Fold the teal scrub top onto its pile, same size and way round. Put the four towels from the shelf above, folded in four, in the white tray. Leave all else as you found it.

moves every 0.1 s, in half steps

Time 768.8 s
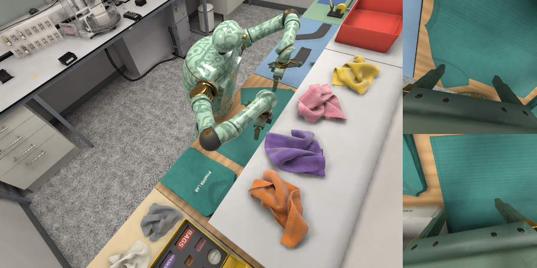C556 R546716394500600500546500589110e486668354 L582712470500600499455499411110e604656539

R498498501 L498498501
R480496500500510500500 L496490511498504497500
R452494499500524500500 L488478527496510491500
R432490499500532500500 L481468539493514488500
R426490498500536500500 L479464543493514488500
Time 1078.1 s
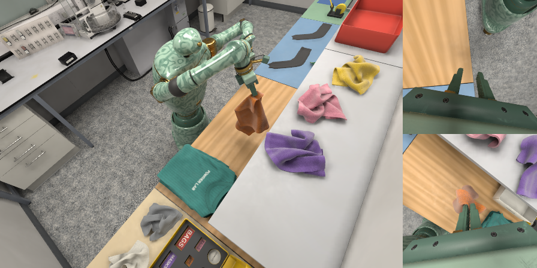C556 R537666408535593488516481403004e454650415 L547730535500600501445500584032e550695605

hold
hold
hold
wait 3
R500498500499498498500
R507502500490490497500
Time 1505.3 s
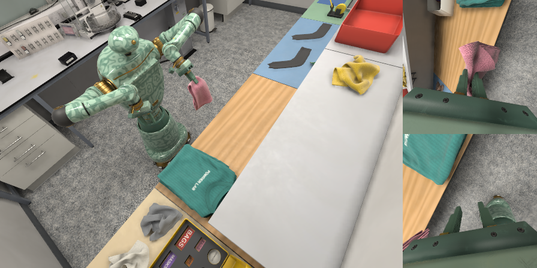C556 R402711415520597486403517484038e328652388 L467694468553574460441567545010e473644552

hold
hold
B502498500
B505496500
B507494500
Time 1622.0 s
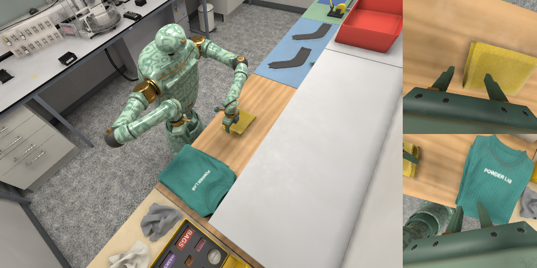C556 R456712383519597486487488402032e378677372 L513750426502600501560498580069e532691495

L554516572
L545518561500500503500
L533522548500500503500
L518526527
L506530511
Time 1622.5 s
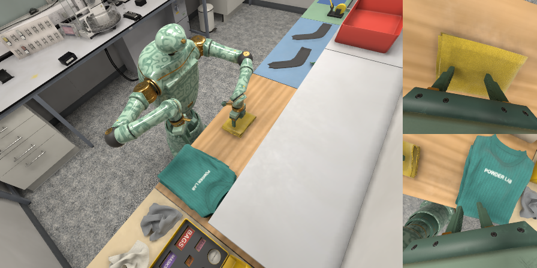C556 R456712384519597486487488402032e378677372 L524757440500600500560500580069e541694510

L500532503
L500530500
L500518500
hold
hold
hold
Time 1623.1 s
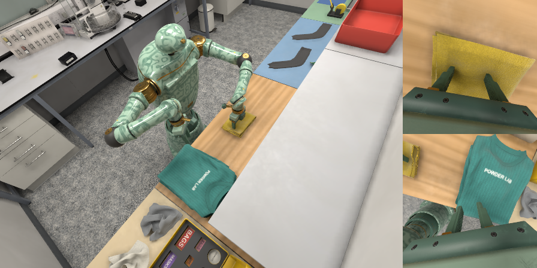C556 R456712384519597485487488402032e378677372 L524761440500600500560500580069e540698510

L495504504500486500500
L489504506500474500500
L488504507500470500500
L488502507500468500500
L489502508500468500500
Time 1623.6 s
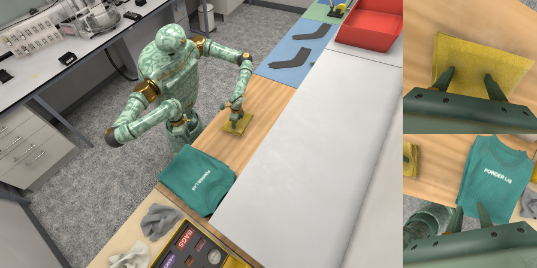C556 R456712384519597486487488402032e378677372 L522761441500600499543500590069e541696511

L487504510500468500500
L487504510501468502500
L487502510501468502500
L487504510500468500500
L489504508502470499500
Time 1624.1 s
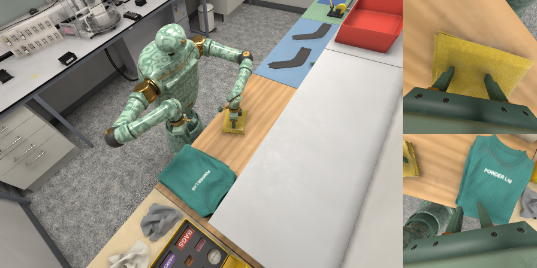C556 R456712384519597486487488402032e378677372 L519761443500600499519501598069e541694511

L493502508503482500500
L496504505501492502500
hold
hold
L495502506500486500500
